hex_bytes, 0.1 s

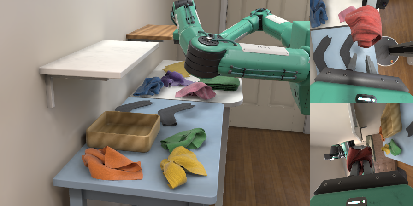R 189 253 1513, -50 -4 -86, -1 100 -5, 12. L 150 276 1442, 21 91 36, 87 0 -50, 27. Base. Camera 1328, 0 31 95, 100 -1 0

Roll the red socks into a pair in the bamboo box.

800800800800800800E238057E58097FC7FA7FF6CD800800800
